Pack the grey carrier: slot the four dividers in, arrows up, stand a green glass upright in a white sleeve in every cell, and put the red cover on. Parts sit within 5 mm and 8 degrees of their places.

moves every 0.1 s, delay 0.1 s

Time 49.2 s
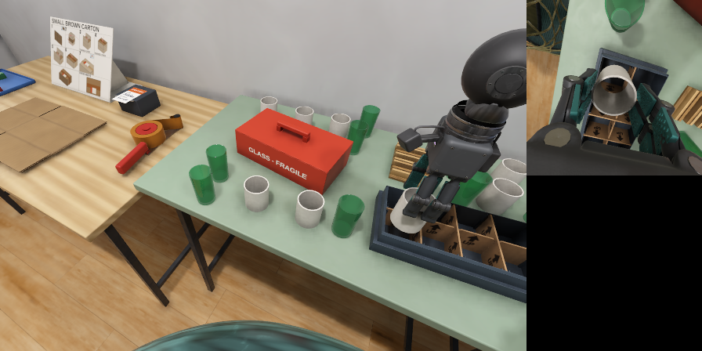C545 R573589329500600500540500592058e666516255

R500526499e503510507
R500525499e503510507
R499518499e502507506
R499508500
hold
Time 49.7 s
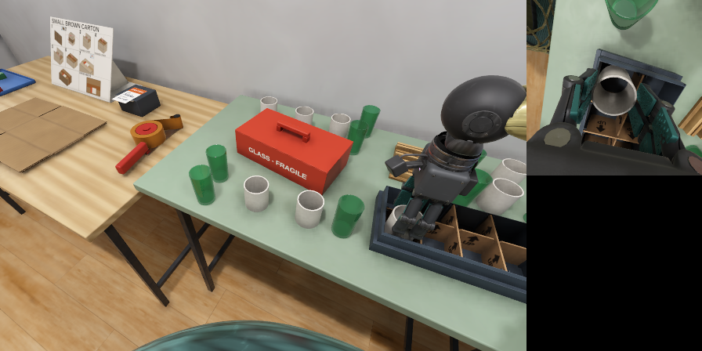C545 R573601329500600500540500592058e667520259

hold
hold
hold
R500504500
R500508500
R500508500
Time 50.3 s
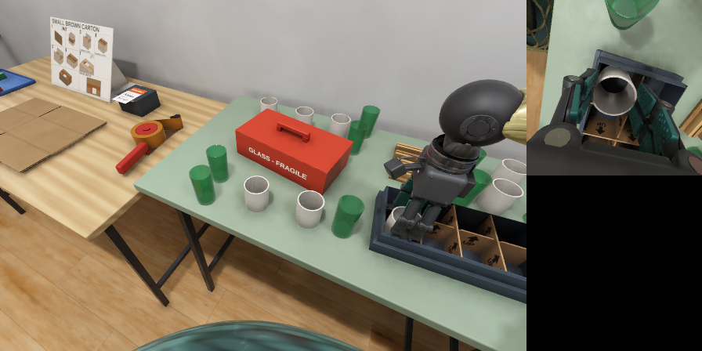C544 R573602329500600500540500592058e668520259

R499505500500500500504
hold
hold
R500500500
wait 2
R499485500
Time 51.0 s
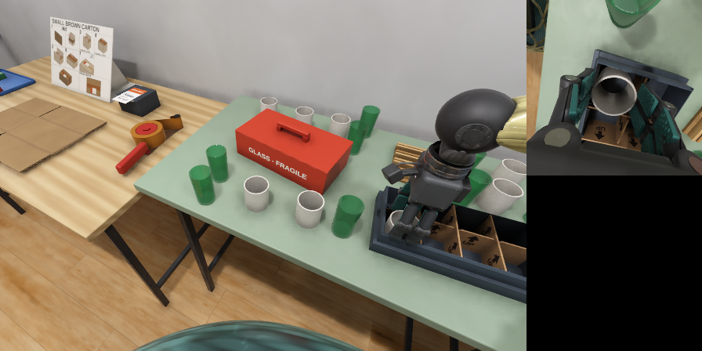C545 R573604329500600500540500592062e668520259

R497470501
R489464503e492484499
R480468506e486481510
R469480511e478477525
R460492514500500500508e472476536
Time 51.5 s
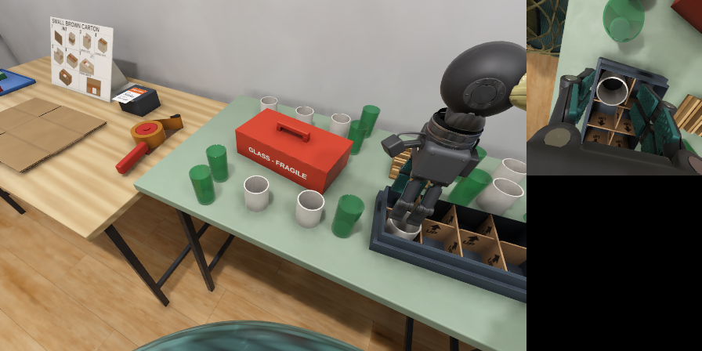C544 R565589332500600500540500592062e661511263

R454501515e467479542
R452504516500500500516e464481544
R452505516e462483544
R452506516e462486542
R457509514e466491537
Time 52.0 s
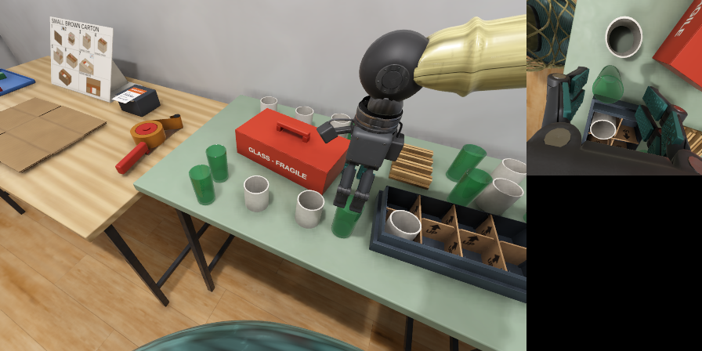C545 R540590341501600500540500592078e641500286

R465511512e471496531
R476511508
R484509505
R492505502
hold
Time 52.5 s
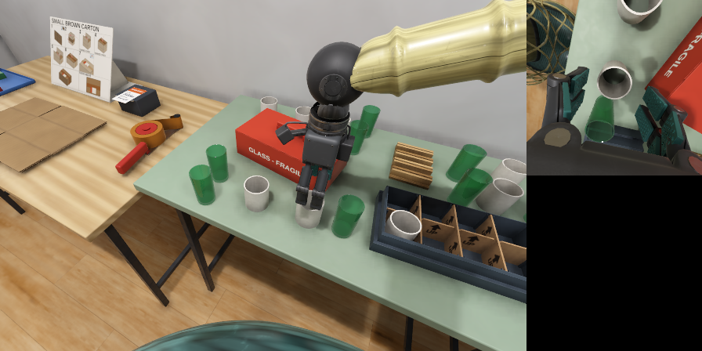C545 R527595345501600500540500592078e631498297

hold
hold
hold
hold
R500500501
R501500501
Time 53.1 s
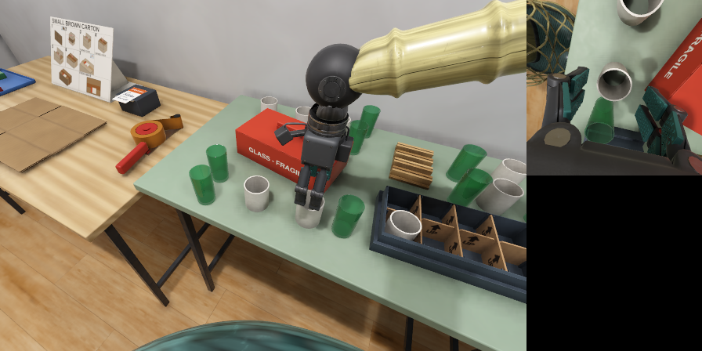C545 R528595345500600500540500592078e631499297

hold
hold
hold
R499510500
R499520499
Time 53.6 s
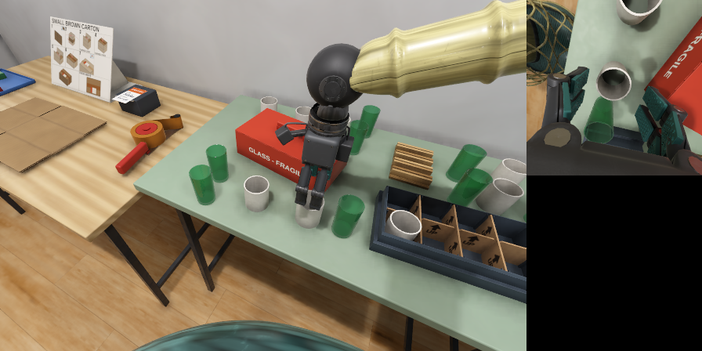C544 R528597345500600500540500592078e631499298

R499525500e499510511
R500522500500500500479
R500513500
R500503499
R499498499
